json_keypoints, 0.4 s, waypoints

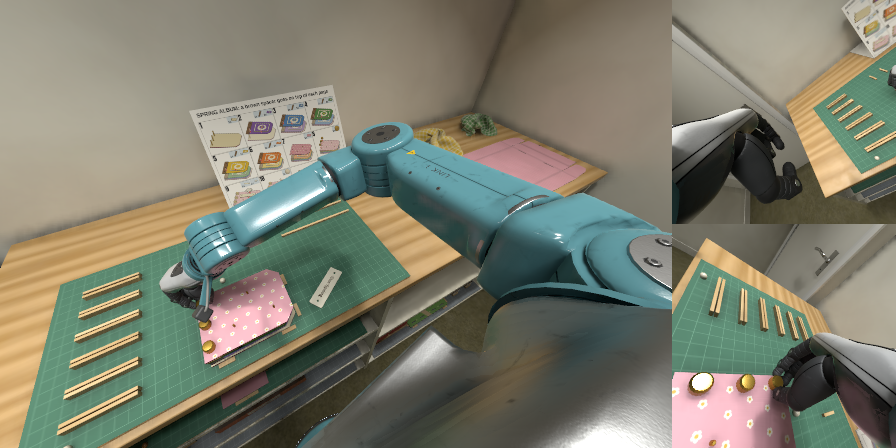R 479 41 55, 1 0 -100, 72 70 0, 8, tips 10 36 123, 24 60 125, 7 58 124. L 362 416 355, 0 0 -100, -100 0 0, 13, tips 17 -27 107, 17 -67 108, 6 -44 74. Base. Head -37 47. Camera 141 -48 519, 54 -41 -73, -60 -80 0
{"right": {"points": [478.1, 41.3, 175.4, 468.5, 31.2, 55.3, 489.0, 51.0, 55.4], "thumb": [10.1, 35.5, 123.0], "index": [24.2, 60.3, 125.4], "middle": [6.5, 57.7, 123.7]}, "left": {"points": [362.3, 416.6, 475.2, 345.5, 416.3, 355.2, 378.7, 416.4, 355.2], "thumb": [17.1, -26.9, 106.9], "index": [17.3, -66.8, 108.0], "middle": [6.3, -43.5, 74.0]}, "base": [0.0, 0.0, 0.000], "head": [-0.644, 0.821]}

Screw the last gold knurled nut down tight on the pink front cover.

{"right": {"points": [476.7, 42.6, 175.3, 467.1, 32.7, 55.3, 487.1, 52.1, 55.3], "thumb": [9.8, 35.0, 123.0], "index": [24.1, 60.7, 125.5], "middle": [6.7, 58.1, 123.6]}, "left": {"points": [362.2, 417.9, 475.6, 345.4, 417.4, 355.7, 378.4, 417.3, 355.6], "thumb": [17.0, -27.0, 106.9], "index": [18.2, -66.5, 108.0], "middle": [6.3, -43.6, 74.2]}, "base": [-0.1, 0.1, 0.000]}
